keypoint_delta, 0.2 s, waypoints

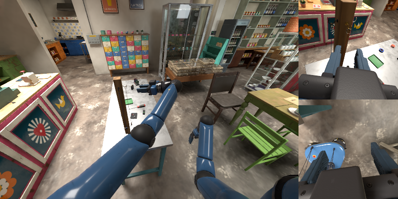R 360 723 435, 0 100 0, 100 0 10, 94. L -58 346 571, -90 27 33, 35 0 94, 32. Base. Camera 844, 0 60 80, 100 0 0

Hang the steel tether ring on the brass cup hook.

R499500500 L506500498501500499501500499
